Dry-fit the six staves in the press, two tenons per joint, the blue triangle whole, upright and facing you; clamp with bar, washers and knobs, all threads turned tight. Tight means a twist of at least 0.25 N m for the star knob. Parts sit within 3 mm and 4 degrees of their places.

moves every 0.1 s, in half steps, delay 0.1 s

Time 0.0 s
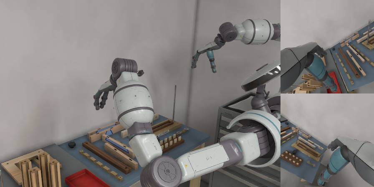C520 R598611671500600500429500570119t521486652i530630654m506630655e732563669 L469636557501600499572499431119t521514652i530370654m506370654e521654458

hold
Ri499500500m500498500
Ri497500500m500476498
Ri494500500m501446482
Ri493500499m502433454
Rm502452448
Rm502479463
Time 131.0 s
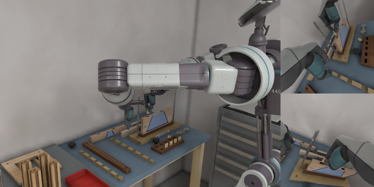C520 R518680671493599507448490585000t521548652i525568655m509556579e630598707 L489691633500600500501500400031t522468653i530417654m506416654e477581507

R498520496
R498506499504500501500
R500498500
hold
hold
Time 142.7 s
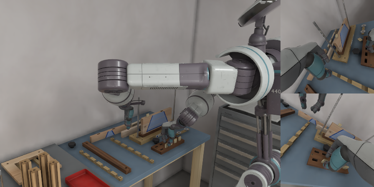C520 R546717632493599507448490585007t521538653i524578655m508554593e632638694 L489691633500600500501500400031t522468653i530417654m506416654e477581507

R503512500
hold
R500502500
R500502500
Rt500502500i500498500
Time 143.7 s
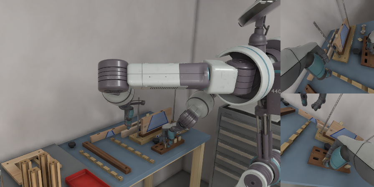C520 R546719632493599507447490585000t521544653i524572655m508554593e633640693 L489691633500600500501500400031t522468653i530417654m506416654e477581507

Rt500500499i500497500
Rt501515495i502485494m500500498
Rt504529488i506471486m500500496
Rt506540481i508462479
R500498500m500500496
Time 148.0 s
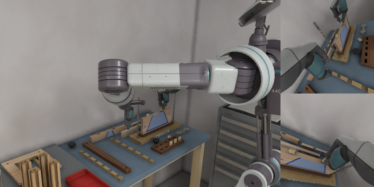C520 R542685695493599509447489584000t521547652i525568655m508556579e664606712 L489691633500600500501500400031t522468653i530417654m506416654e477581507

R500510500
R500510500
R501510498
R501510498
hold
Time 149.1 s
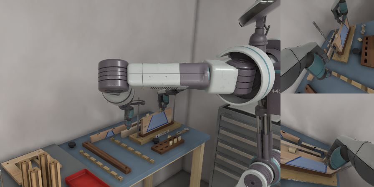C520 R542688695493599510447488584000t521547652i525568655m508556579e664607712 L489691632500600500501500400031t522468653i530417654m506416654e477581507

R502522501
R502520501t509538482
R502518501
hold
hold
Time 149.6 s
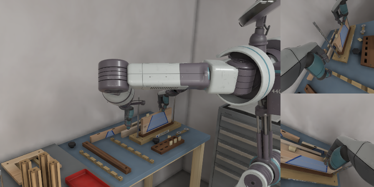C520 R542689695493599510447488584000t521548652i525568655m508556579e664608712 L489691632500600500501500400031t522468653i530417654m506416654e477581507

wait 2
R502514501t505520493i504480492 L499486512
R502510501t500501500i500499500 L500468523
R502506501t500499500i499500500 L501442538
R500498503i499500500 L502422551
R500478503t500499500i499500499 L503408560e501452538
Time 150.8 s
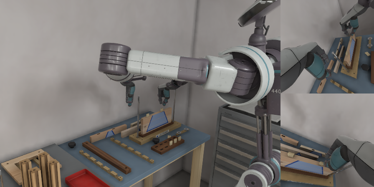C520 R542675695493599510447488584002t521542652i524574654m508555580e665601713 L490660653500600500501500400031t522468653i530417654m506416654e477567520

R507450470498500499500t500499501m500497506e496478502 L515466566500492500500e508478563
R508490453i500501500m500498505e487500500 L522504571500484500500e508492573
R513538432e475526496 L529548574500478500500e510512587
R514564421e468542493 L532570577500474500500e512526594
R515576414m500501502e463552490 L534580575502472501500e515540596
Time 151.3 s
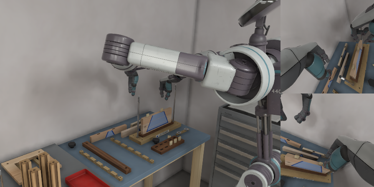C520 R544666685493599509447489584006t521538653i524578655m509552590e663598714 L495654670500600499511499401031t522468653i530417654m506416654e479562538

R516578412e461556486 L536584575502472501500e519552594
R516574412497502500500m500501502e460558483 L536584575502472501500e522560594
R516574412m500501502e457560480 L536582575502472501500e529564594
R518578413m500501501e455564476 L536586575502472501500e535570594
R516576415e456566472 L535584576502472501500e540570593
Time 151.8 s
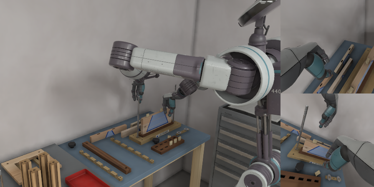C520 R549685663493599508448489584007t521538653i524578655m509553592e653612710 L504675690501600499535499406031t522468653i530417654m506416654e485575563

R515576416e456566469 L536584575502472501500e549570592
R516578419e458566466 L538586573502472501500e557572590
R512574437e470560467 L536584575503470502500e564574591
R508572456e480550473 L536582575503470502500e572574587
R506568479e493540480 L534584571500474503500e578574583
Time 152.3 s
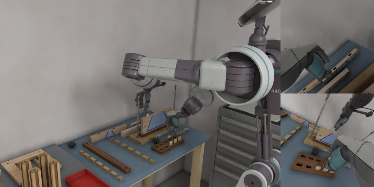C520 R553705642492599508448489584007t521538654i524578655m509554593e643629702 L512695710501600499558499419031t522468653i530417654m506416654e498593588

R502558494e501528486 L531576566500476503500e579568574
R500542500e503518492 L524558551502480501500e566552555
R500526500e502512494 L516540532502486501500
R500512497e501504498 L508520513
hold
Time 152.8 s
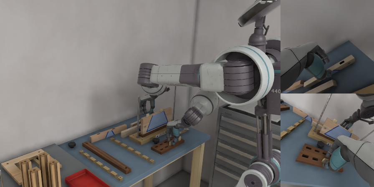C520 R553718639493599508448489584007t521538654i524578655m509554593e642636698 L520712726501600499573499431031t522468653i530417654m506416654e515607605

hold
L498502499
hold
hold
L501506496
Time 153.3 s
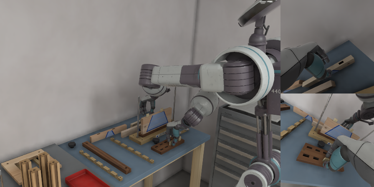C520 R553719639493599508447489584007t521538654i524578655m509554593e642636698 L520713726500600500573500432031t522468653i530417654m506416654e516608605

L502514491502500501500
R500500500 L502526491
L501532496
L500530500
L500524500
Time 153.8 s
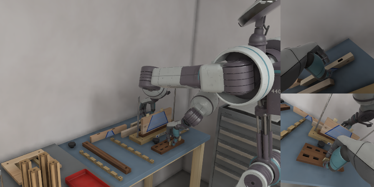C520 R553719639493599508447489584007t521538654i524578655m509554593e642636698 L520717724500600501573500432031t522468653i530417654m506416654e517611605

L500514500
hold
L500500500
hold
Lt500499500i500501500m500502500
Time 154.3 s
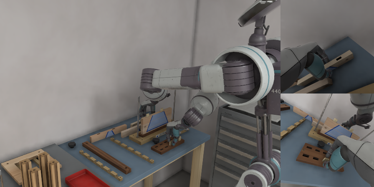C520 R553719639492599508447489584007t521538654i524578655m509554593e642636698 L520720725500600501573501432031t522468653i530417654m506416654e518614605

Lt500495500i500504500m500505500
Lt500492500i500508500
Lt500491500i500504500m500505500
Lt500497500i500504500m500505500
Li500504500m500505500
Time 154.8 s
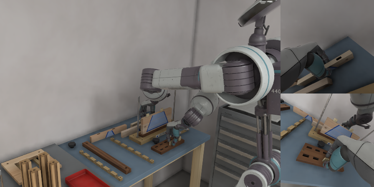C520 R553719639493599508447489584007t521538654i524578655m509554593e642636698 L520721725500600501573501432018t522461653i530423654m506422654e518614605

Lt501491497i500507498m500502499
Lt502478492i500513495m500505497
L500498500t503468488i499518493m500507496
L500488500t503471489i499518493m500508496
L500472500t504471489i499519493m500509496e492476501
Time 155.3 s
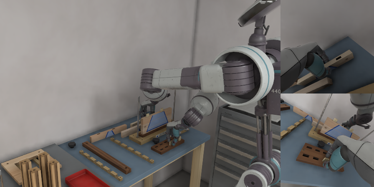C520 R553719639493599508447489584007t521538654i524578655m509554593e642636698 L520721724500600501573501432013t521458652i530425654m506424654e518614605

L498446499m501510496e484460498
L498426496e476450492
L500412487i500520492e468444483
L504412475e461440476
L510416460498502499500e454438468
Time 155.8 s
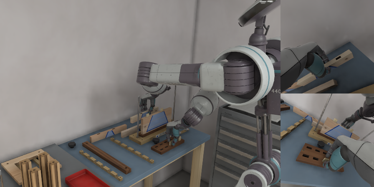C520 R553719639492599508447489584007t521538654i524578655m509554593e642636698 L520706723499600501573501432013t521458652i529425654m506424654e512603603

L521422446e454440461
L532428434498502499500e455446456
L538430429e458446456
L544438425498502499500e464452458
L545442426496504499500e470454460
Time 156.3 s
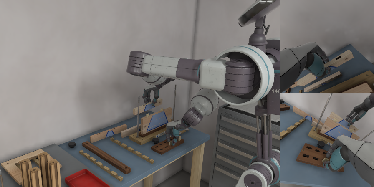C520 R553719639493599508447489584007t521538654i524578655m509554593e642636698 L526686709499600502572501431013t521458652i529425654m506424654e501588592

L544450431e476460465
L546468435e482472474
L540486450498502499500e488486483
L528492469
L515498486
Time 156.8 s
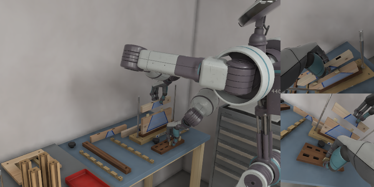C520 R553719639493599508447489584007t521538654i524578655m509554593e642636698 L537675692499600501571501429013t521458652i529425654m506424654e494580583

hold
hold
L500500500498500499500
hold
hold
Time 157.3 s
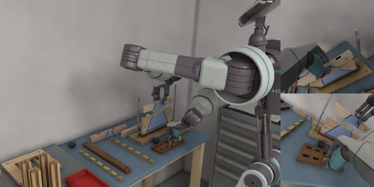C520 R553719639493599508447489584007t521538654i524578655m509554593e642636698 L539675690500600500571500429013t521458652i529425654m506424654e494580583

L500504500502500501500
L498512499503502502500
L500522497503502502500
L498526496503502502500
L500526497
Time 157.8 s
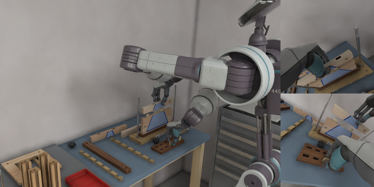C520 R553719639493599508447489584007t521538654i524578655m509554593e642636698 L539677690499600502570502429013t521458652i529425654m506424654e494582583

L500526500502500501500e504510505
L502526501
L502524501
L500520500
L500514500
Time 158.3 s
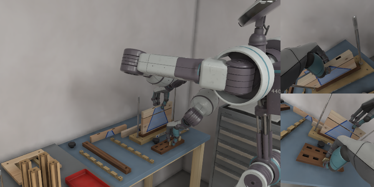C520 R553719639493599508447489584007t521538654i524578655m509554593e642636698 L539684690498600503570503428013t521458652i529425654m506424654e495586583

hold
hold
hold
hold
Rt500504500i500497500 Lt502486496i500510497m500505498
Rt500506500i500495500 Lt501500500i500501500m500501500
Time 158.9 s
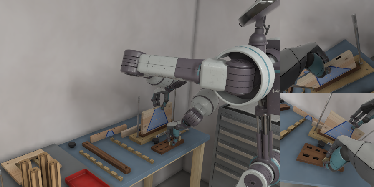C520 R553719639493599508447489584007t521538654i524578655m509554593e642636698 L539685690498600503570504428013t521458652i529425654m506424654e495586583

Rt500506500 Lt500501500i500499500m500499500
Rt500506500i501495500 L500508500
Rt500505500i501495500 Lt500500499i500499500m500499500
Rt500505500i501495500 Li500499500m500499500
Rt501507498i501493498 Lt500504500i500495500m500495500
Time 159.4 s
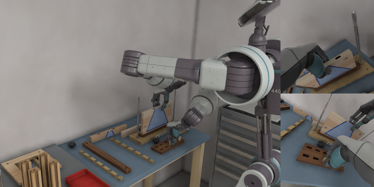C520 R553719639493599508447489584000t521546654i524572655m509554593e642636698 L539686690498600503570504428017t521460652i529423654m506423654e495587584

Rt502522491i503479491m500500497 Lt500507501i500492500m500493500
Rt505536482i507466482m500499496 Lt500507501i501494500m500495500
Rt506540480i508463480 Lt500504501i501498500
Ri508463480m500500496
R500496500m500500496 L500498500
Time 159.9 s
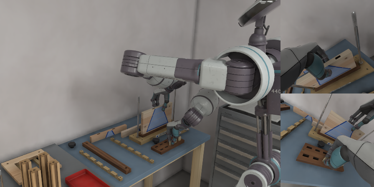C520 R553719639493599508447489584000t521548653i524569654m509553589e642636698 L539686690498600503570504428031t521467653i530416654m506416654e495587584

R500492500m500500496 L500494500
R499488502m500500496 L500492500
R499476502498502499500 L498482499
R498458503m500500496 L498466499e497474498
R492440511500500500500e499468514 L490446500e494460491
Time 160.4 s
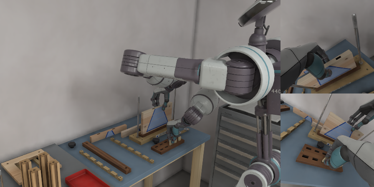C520 R553716639493599507448490585000t521549653i524569654m509554583e642635699 L539684690498600503570503428031t521468653i530416654m506416654e494586583

R488430523m500501497e500456520 L473436500e488456479
R477424538e505448524 L450432497e481456466
R470428550e509446524 L427438498e475460456
R461426558m500501499e509444524 L412442497e476464452
R460426563e510442523 L404444498498498499500e477466450
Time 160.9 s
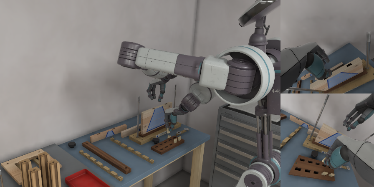C520 R549698647493599507448490585000t521549653i524569654m509555580e643624704 L529668689498600503570504428031t521468653i530416654m506416654e491575576

R460426563e510444520 L402444497e479468452
R462424564e511446518 L405444496e480470453
R464430565e511450516 L406446495e484474455
R461434566e509452514 L405448496e487478460
R457448568e507460510 L409466494500498500500e488488466
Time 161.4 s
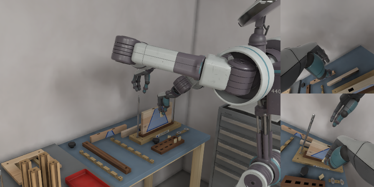C520 R538679663493600507448490585000t521549653i524569654m509556579e645610709 L505654689499600502570502429031t521468653i530416654m506416654e486567564

R458466569499500502500e505472506 L419496492e490502473
R464482561e504484505 L430534487
R474492545e500490503 L439566484
R482498527 L446586482500498500500
L447590480500498500500
